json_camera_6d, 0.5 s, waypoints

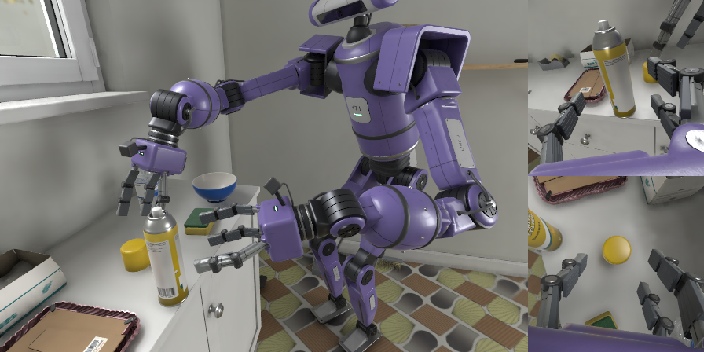R -267 88 593, -25 97 5, -76 -23 61, 84. L -102 125 479, -97 24 3, -6 -37 93, 94. Camera 407, -2 -93 -37
{"right": {"position": [-0.267, 0.088, 0.593], "rotation": [-0.599, -0.119, -0.792, -0.759, -0.229, 0.609], "gripper": 0.084}, "left": {"position": [-0.102, 0.125, 0.479], "rotation": [-0.234, -0.898, -0.373, -0.062, -0.369, 0.927], "gripper": 0.094}}

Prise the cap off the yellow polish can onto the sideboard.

{"right": {"position": [-0.254, 0.039, 0.591], "rotation": [-0.596, -0.110, -0.796, -0.766, -0.219, 0.604], "gripper": 0.084}, "left": {"position": [-0.060, 0.101, 0.474], "rotation": [-0.227, -0.899, -0.375, -0.062, -0.371, 0.927], "gripper": 0.094}}
